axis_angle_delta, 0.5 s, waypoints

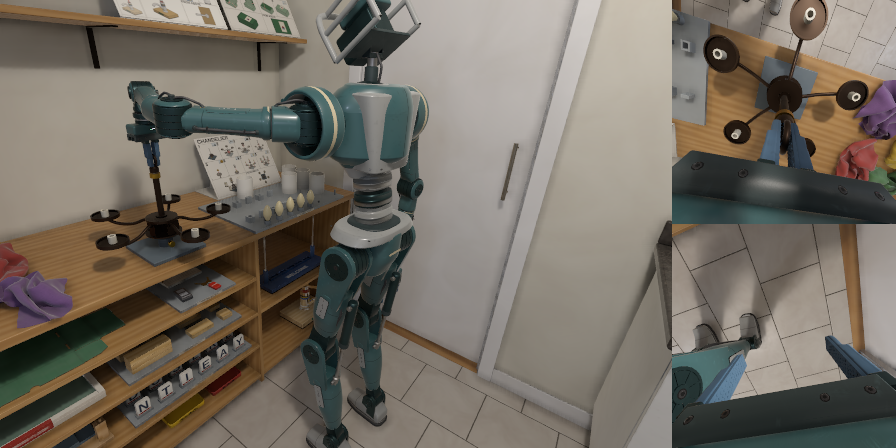R 83 -329 482, 0 0 -100, 0 -100 0, 110. L 548 410 1107, 0 0 -100, -14 99 0, 11. Base. Camera -626 871 1421, 60 -69 -41, -74 -67 5

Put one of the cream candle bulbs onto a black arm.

right position: 0.0 0.0 0.0; rotation: 0.17 0.94 0.30 0.1
left position: 0.3 -0.1 -0.3; rotation: 0.00 0.00 -1.00 63.7; gripper: 1.0
base: 0.0 0.0 0.0
